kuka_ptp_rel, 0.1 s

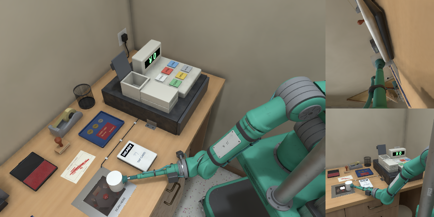R joints -82 -12 92 69 162 66 -93, 149 689 40, 12 99 -7, -26 -3 -96, 0. Torso joints 531. Camera -235 646 815, 65 -18 -74, -28 -96 0

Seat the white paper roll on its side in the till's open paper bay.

PTP_REL {A1 0.05, A2 0.02, A3 0.00, A4 -0.03, A5 -0.06, A6 -0.01, A7 0.03}
